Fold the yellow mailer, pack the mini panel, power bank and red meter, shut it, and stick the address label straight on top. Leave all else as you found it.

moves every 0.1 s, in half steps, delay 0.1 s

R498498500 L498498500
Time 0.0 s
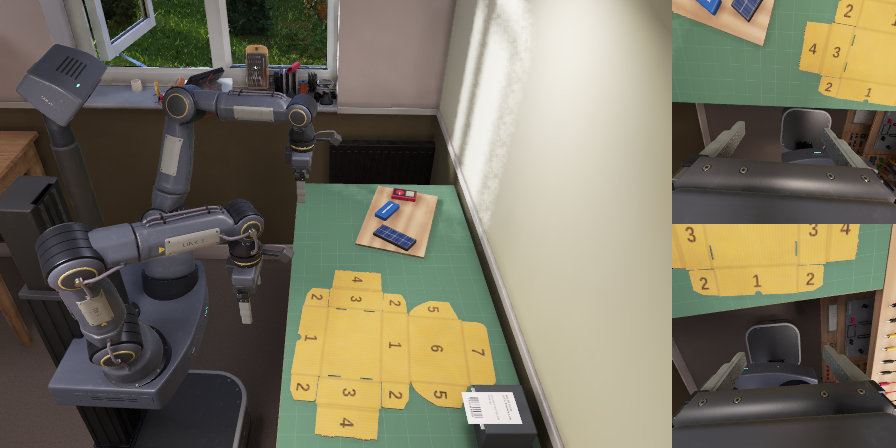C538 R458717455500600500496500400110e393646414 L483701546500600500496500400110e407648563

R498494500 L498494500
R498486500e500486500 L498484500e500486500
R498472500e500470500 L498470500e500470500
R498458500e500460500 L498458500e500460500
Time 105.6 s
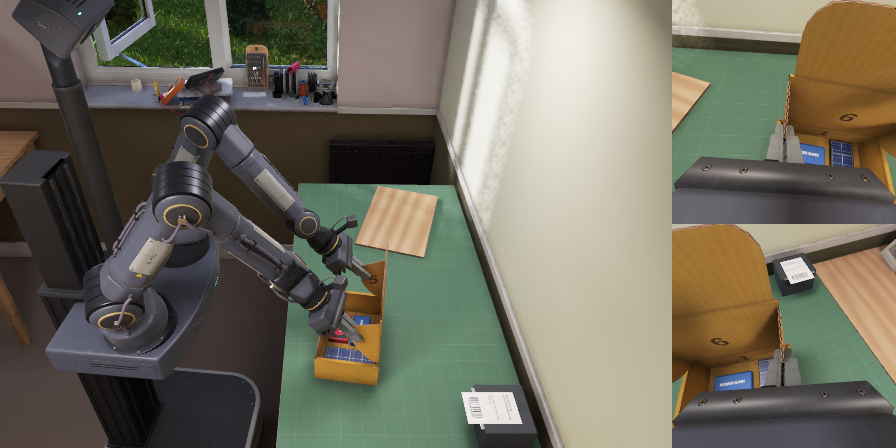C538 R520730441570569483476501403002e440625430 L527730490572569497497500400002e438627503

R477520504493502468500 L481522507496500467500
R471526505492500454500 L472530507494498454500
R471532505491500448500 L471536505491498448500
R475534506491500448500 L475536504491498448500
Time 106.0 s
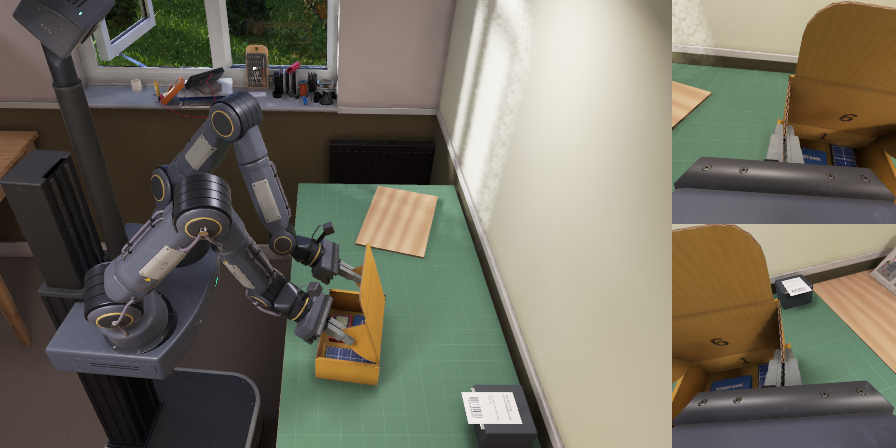C538 R515734442585548480476503403002e449633430 L522733491588548495496497400002e451632511

R477534504490500450500 L477536502492500450500
R481530503493500456500 L482532501493500456500
R487518502497500473500 L488520500497500473500
hold
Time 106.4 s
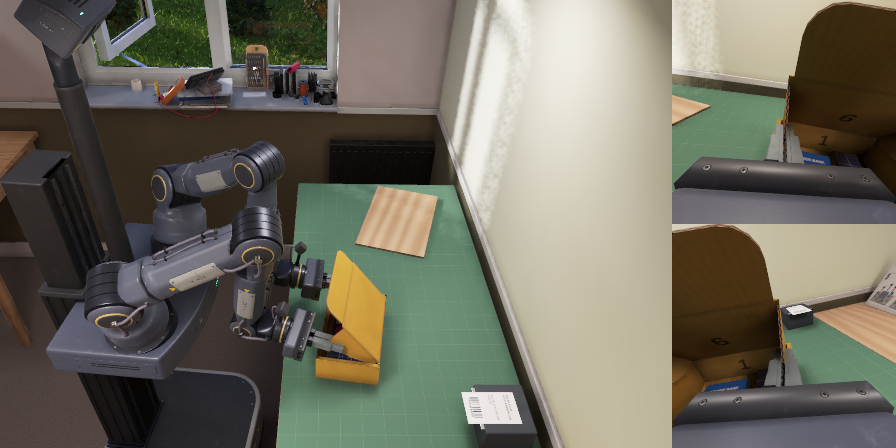C538 R511741442597513479478507403002e468658440 L518741492599513494494493400002e462655495

L496500499
hold
L498500500500500498520
hold
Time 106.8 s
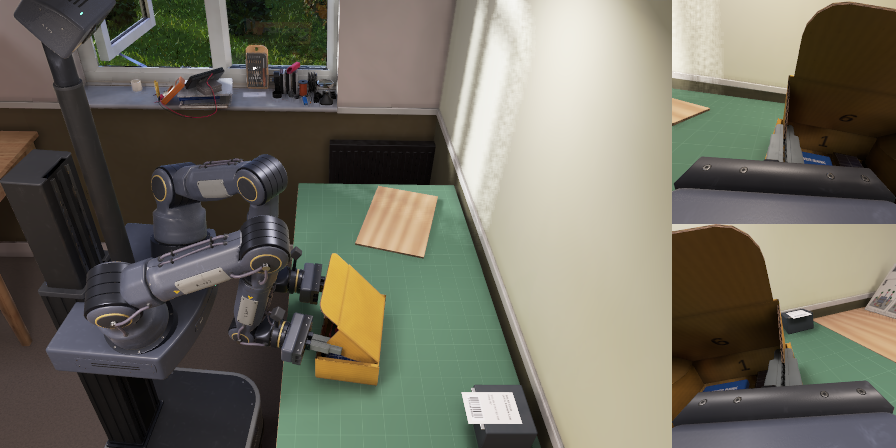C538 R510742442597509479478507403002e470662442 L517742492599509493494493400002e463659493

hold
hold
hold
R498498502
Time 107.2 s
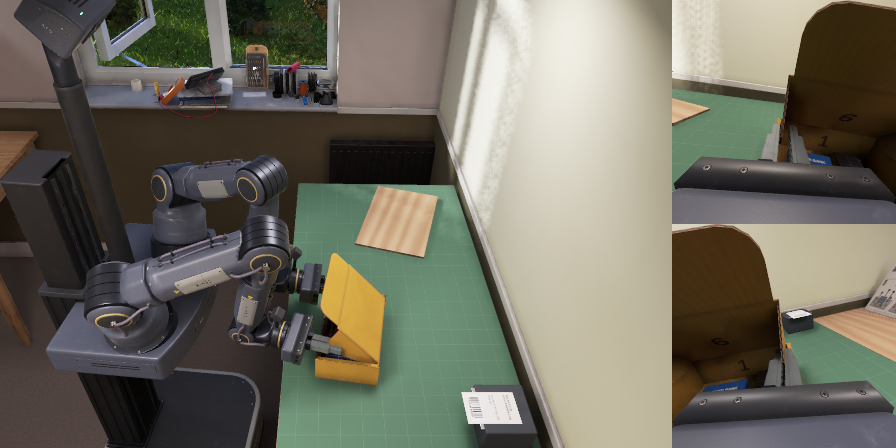C538 R510742442597509479478507403002e469661442 L517742492599509493494493400019e463659493

L494498501502502502500
L474496508505504509500
L455494513507506517500
L447492515510510524500
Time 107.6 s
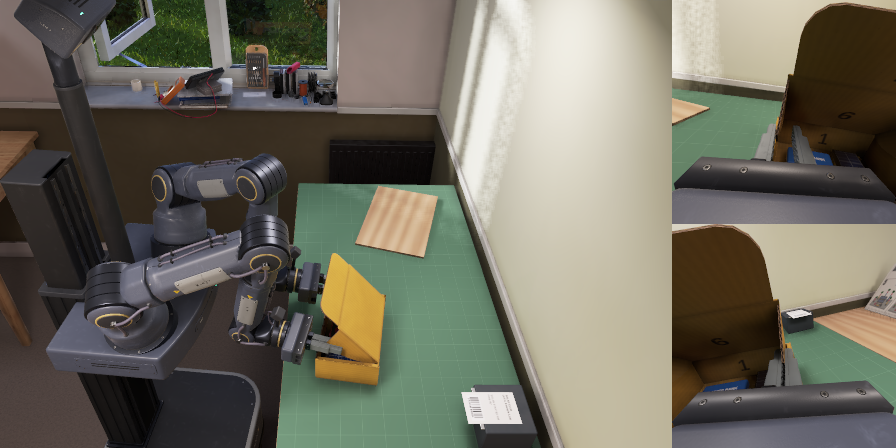C538 R510742442597509479478507403002e469661442 L515742492599512492493494400022e462657493

L447490523518514527526
L469486551534516526500
L492480580549516523500
L510462585555518522500
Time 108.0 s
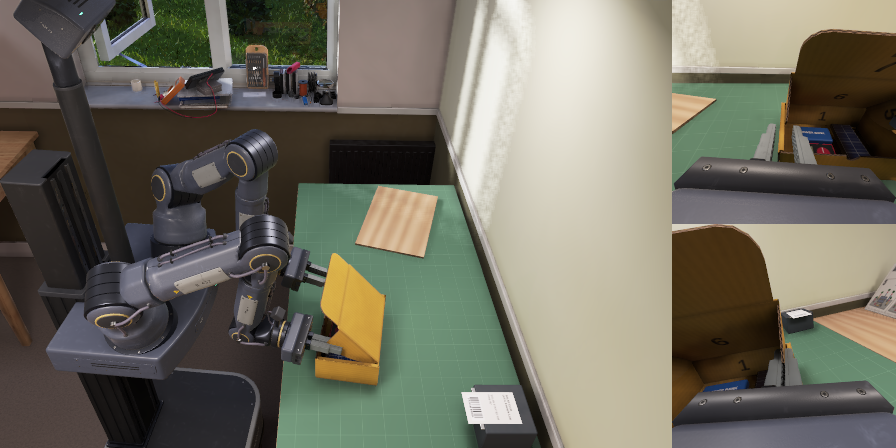C538 R510742442597509479478507403002e469661442 L506740496595529487485503401023e457644500

L521444567555518524500
L529426533552520527500
L533416500546522530500
L534412480541524532500
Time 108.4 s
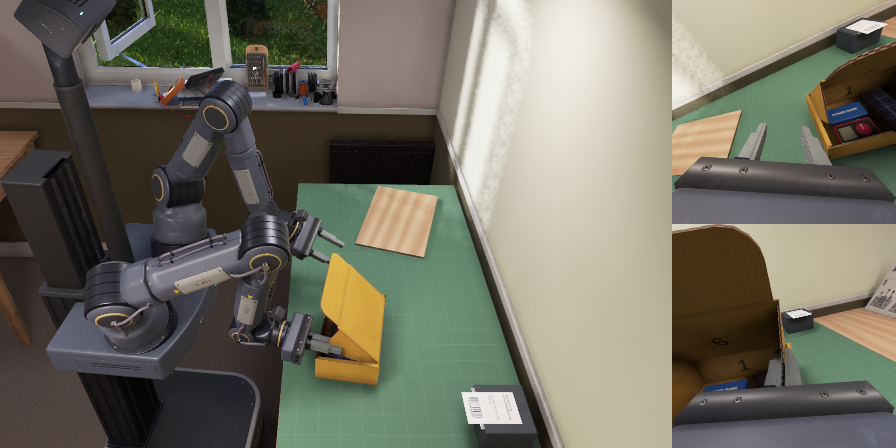C538 R510742442597509479478507403002e469661442 L510729512585553491466540415048e440622515

L534414469539528535500
L525424450534532536500
L514440429530536536500
L500468417526542535500
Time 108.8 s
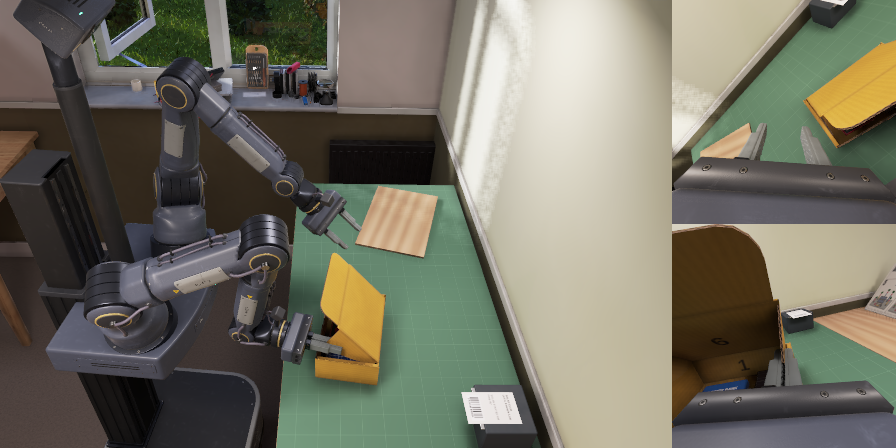C538 R510742443597509479478507403002e469661442 L518710505567574492438549439048e420614517

L492488407524546535500
L484502404520550534500
L479510401519556534500
L476516404515558529500
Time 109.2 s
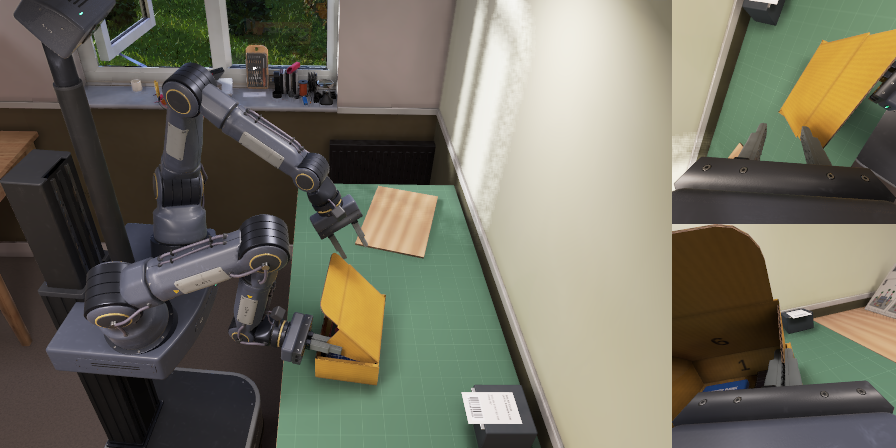C538 R510742443597509479478507403002e469661442 L517706485542590489411538474048e427617514

L473520412512556526500
L480516442507540517500
L491506480
L496500499500502500500
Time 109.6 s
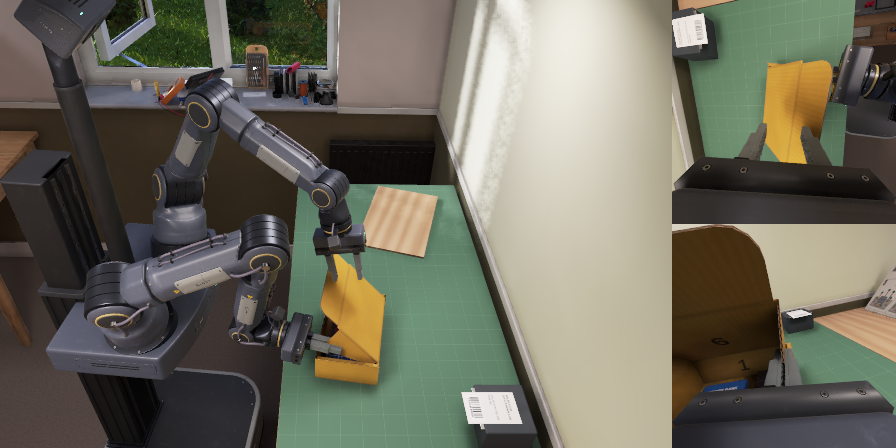C538 R510742442597509479478507403002e469661442 L513710467519597486403521513048e437623510

hold
L498500502
L489506504
L481516507
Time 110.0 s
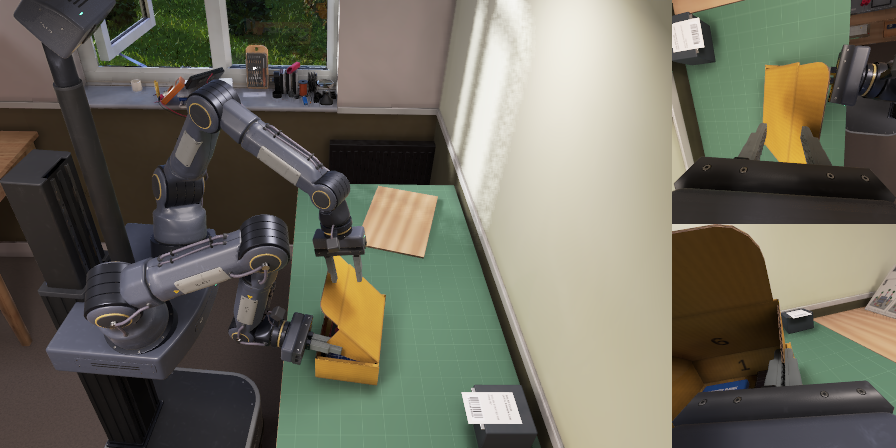C538 R510742442597509479478507403002e469661442 L513710467519597486403521514048e438623510

L477526506
L477534506500500498500
L483544505
L489550502500500498500e507510481
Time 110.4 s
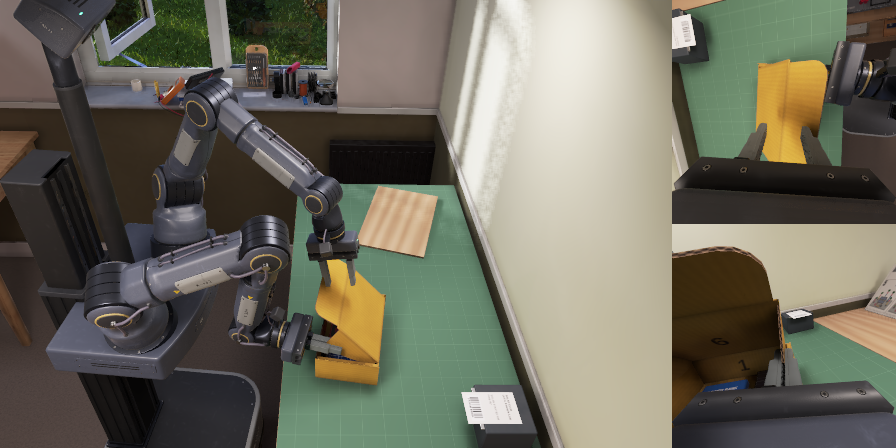C538 R510742442597508479478507403002e470662442 L508715468520597486403522514048e436622511

L496554501
L500554502
R500496502500500500500 L510544500499500496500
L520534499500498498500
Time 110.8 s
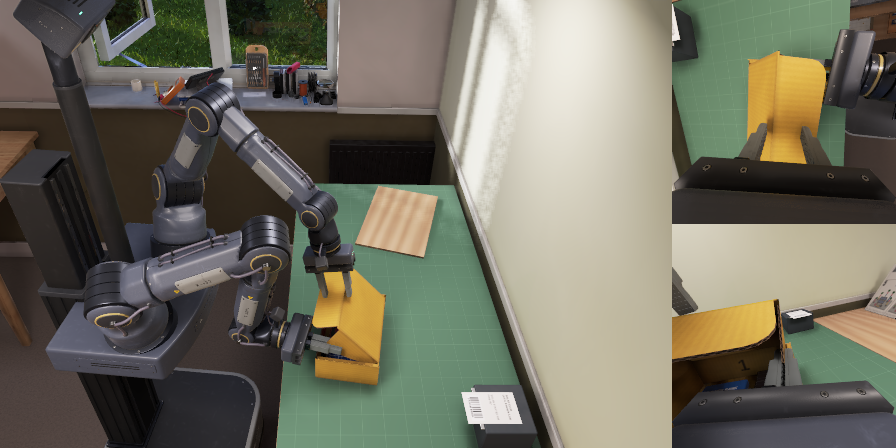C538 R510742442597508479478507403002e470662442 L508725468520597486404522514047e438624508

R498496502 L527528499501498508500
L529524497502500521500
L520516499501500516500
L508506499501500506500
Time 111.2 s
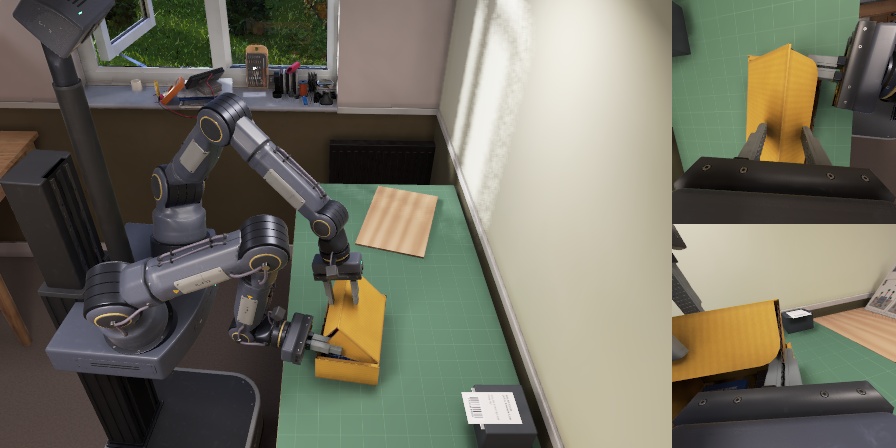C538 R510742442597509479478507403002e470661442 L512730468517598486403519514048e445630506

hold
hold
R498498502500500498513 L500500500498500498503
hold
